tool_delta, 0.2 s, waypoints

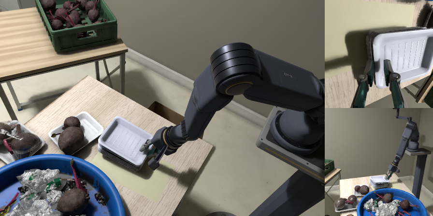R 45 769 466, -44 87 21, -79 -49 36, 19. Camera 837, 9 76 64, 99 -12 0

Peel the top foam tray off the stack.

R500500500500500500505
